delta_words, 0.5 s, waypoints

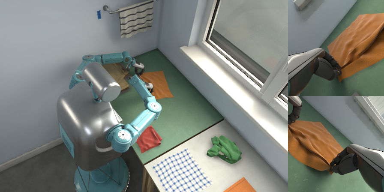R 70 1365 1120, 0 100 0, 92 0 39, 0, tips 15 37 126, 23 50 126, 4 51 126. L 7 1400 1355, 0 100 0, -97 0 -24, 0, tips 15 -40 123, 21 -54 125, 4 -54 124. Base. Camera 2218, 3 78 62, 100 -3 0

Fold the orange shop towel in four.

R right 0t501518494i497489495m500494497 L right 1 up 26 near 6 tipaway 0t501495498i500504499m500500500 B500500500
